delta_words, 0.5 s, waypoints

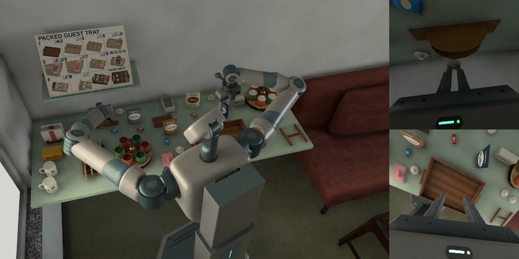R 212 1317 1289, 0 100 1, 84 0 54, 58. L -511 1473 1444, -27 61 74, -94 0 -34, 16. Base. Camera 1558, 3 75 66, 100 -4 0

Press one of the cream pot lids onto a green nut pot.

R left 1 tipaway 0 L right 19 up 45 near 55 tipaway 10 tipleft 3 close 8 B500500500
